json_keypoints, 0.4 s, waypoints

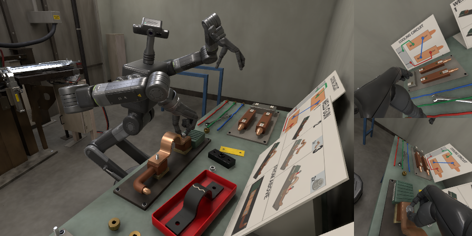R 378 -448 81, 0 0 -100, 68 73 0, 4, tips 14 34 124, 15 61 125, 7 45 63, -11 43 56, -22 41 51. L 502 -45 266, 0 0 -100, -100 0 0, 96, tips 15 12 123, 21 -106 124, 4 -106 125, -13 -107 122, -28 -104 102. Base. Camera 538 -1095 437, -25 88 -40, 96 28 1
{"right": {"points": [377.9, -447.7, 201.3, 369.6, -456.4, 81.3, 386.0, -438.8, 81.3], "thumb": [14.4, 33.9, 124.2], "index": [15.5, 60.8, 125.2], "middle": [6.7, 45.0, 62.7], "ring": [-10.5, 42.5, 55.7], "little": [-21.9, 41.4, 50.9]}, "left": {"points": [502.7, -45.1, 386.4, 444.4, -44.9, 266.5, 560.4, -44.8, 266.2], "thumb": [15.0, 12.0, 123.1], "index": [21.1, -105.6, 124.2], "middle": [4.0, -106.2, 125.3], "ring": [-12.5, -106.9, 121.5], "little": [-28.1, -104.4, 102.2]}, "base": [0.0, 0.0, 0.000]}

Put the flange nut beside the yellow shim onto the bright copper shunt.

{"right": {"points": [376.7, -446.8, 200.6, 365.8, -447.0, 80.7, 385.8, -446.8, 80.5], "thumb": [16.9, 44.9, 121.1], "index": [17.1, 50.1, 121.7], "middle": [6.6, 44.8, 63.0], "ring": [-10.8, 42.8, 55.3], "little": [-21.3, 40.9, 51.3]}, "left": {"points": [501.5, -44.5, 386.9, 443.4, -44.4, 267.0, 559.4, -44.3, 266.9]}, "base": [-0.1, 0.1, 0.000]}
